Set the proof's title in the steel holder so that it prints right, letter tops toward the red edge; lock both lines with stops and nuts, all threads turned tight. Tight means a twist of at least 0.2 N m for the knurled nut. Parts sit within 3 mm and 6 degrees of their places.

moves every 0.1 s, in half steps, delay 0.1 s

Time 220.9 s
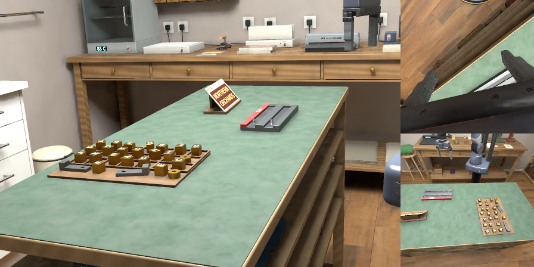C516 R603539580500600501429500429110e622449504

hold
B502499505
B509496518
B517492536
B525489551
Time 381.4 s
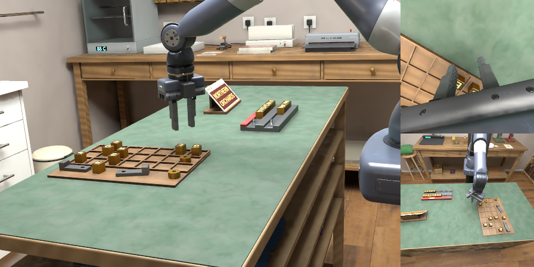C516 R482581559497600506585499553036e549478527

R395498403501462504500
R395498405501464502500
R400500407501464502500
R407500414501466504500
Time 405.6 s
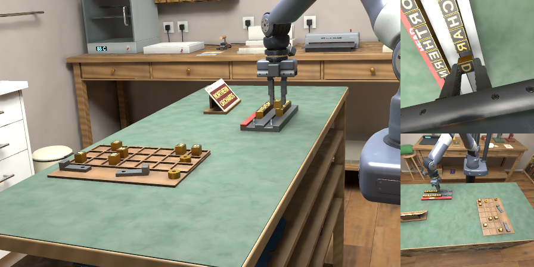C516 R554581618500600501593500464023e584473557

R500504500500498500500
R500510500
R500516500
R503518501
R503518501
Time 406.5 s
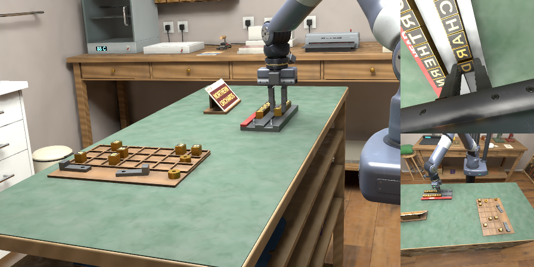C516 R554587618500600500594500465023e583476560

R500504500
hold
hold
hold
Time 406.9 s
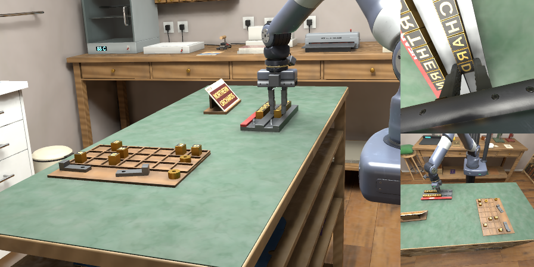C516 R554588619500600501593500465023e583476560

hold
R502500499500500500510
hold
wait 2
R501496497
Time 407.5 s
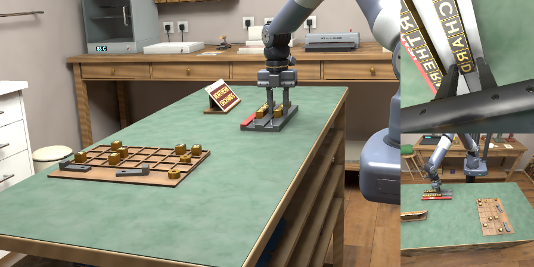C516 R554589619500600501593500465033e583477560

R501486497
R499472498
R494464494500502500503
R482464485500506500500
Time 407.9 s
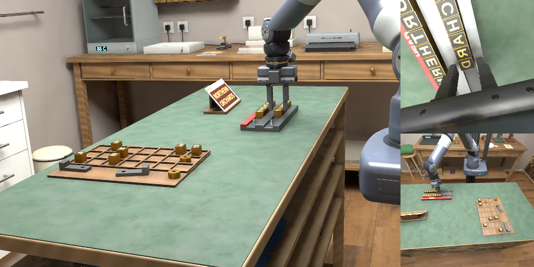C516 R554585619500600501593500464033e583475559

R456478464500518500500
R429492442500528500500
R409498426498536501500
R398500419498542501500
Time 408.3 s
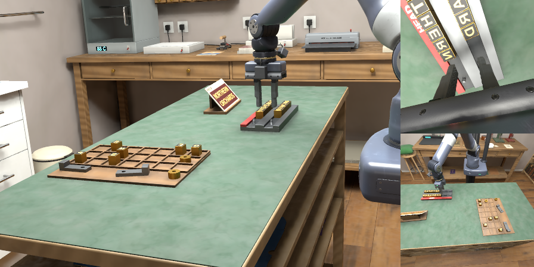C516 R542581609500600500587500450036e580472554

R395500418498542501500
R392500414499542503500
R392500414499544503500
R394500414499544503500
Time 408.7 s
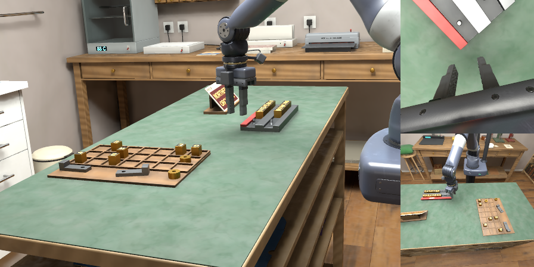C516 R518581591499600499566500425036e569472545

R395498418499544503500
R395498416499544503500
R393500416499544503500
R395500416501542502500
